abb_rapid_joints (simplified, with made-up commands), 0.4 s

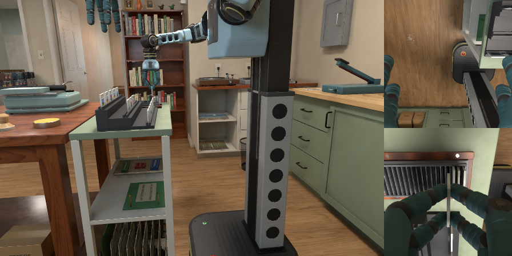R joints 88 88 -99 124 -96 81 37, 367 -352 908, 0 0 -100, -100 0 0, 0, tips 19 -5 130, 19 7 131, -19 6 131, -19 -6 130. L joints 121 60 -100 105 -71 102 -45, 437 269 1114, 0 0 -100, 0 -100 0, 112, tips 19 66 131, 19 -66 131, -19 -66 131, -19 66 131. Torso joints 695. Base. Camera 293 964 1005, -9 -97 -24, -99 10 -2
T_ROB_R: MoveAbsJ [88.4,88.1,-98.9,124.4,-96.1,81.1,36.6], v10, fine, tool0;
T_ROB_R: g_MoveTo 0.0;
T_ROB_R: Set_thumb [18.7,-5.3,130.3];
T_ROB_R: Set_index [18.6,7.3,130.5];
T_ROB_R: Set_middle [-18.6,6.4,130.9];
T_ROB_R: Set_ring [-18.6,-6.3,130.4];
T_ROB_L: MoveAbsJ [120.7,60.4,-99.8,105.0,-70.9,102.4,-44.6], v10, fine, tool0;
T_ROB_L: g_MoveTo 111.7;
T_ROB_L: Set_thumb [18.6,66.1,131.0];
T_ROB_L: Set_index [18.6,-66.1,131.1];
T_ROB_L: Set_middle [-18.6,-66.1,131.0];
T_ROB_L: Set_ring [-18.6,66.1,131.0];
Set_torso [695.1];
Set_base [0.0,0.0,0.0];

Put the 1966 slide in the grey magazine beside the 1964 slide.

T_ROB_R: MoveAbsJ [88.3,88.3,-98.9,124.3,-96.2,81.3,36.4], v10, fine, tool0;
T_ROB_R: Set_thumb [18.7,17.8,116.3];
T_ROB_R: Set_index [18.6,-26.0,106.0];
T_ROB_R: Set_middle [-18.6,-28.5,104.2];
T_ROB_R: Set_ring [-18.6,24.9,107.0];
T_ROB_L: MoveAbsJ [120.7,60.4,-99.8,105.1,-70.9,102.5,-44.5], v10, fine, tool0;
Set_base [-0.1,-0.1,0.0];
